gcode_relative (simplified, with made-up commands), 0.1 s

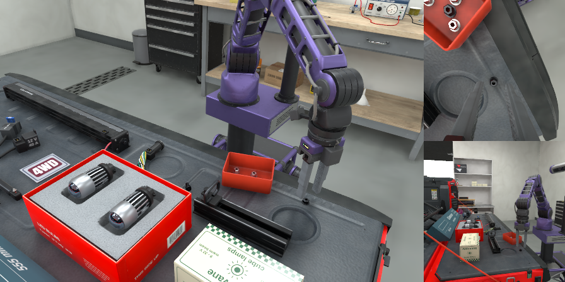R 382 422 908, 0 0 -100, -88 47 0, 32. Camera 936 556 1376, -67 -49 -55, -61 79 3

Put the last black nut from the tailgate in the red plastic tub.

G91 G1 X-0.3 Y0.2 Z-6.3 A0.0 B0.0 C0.7 S32.0
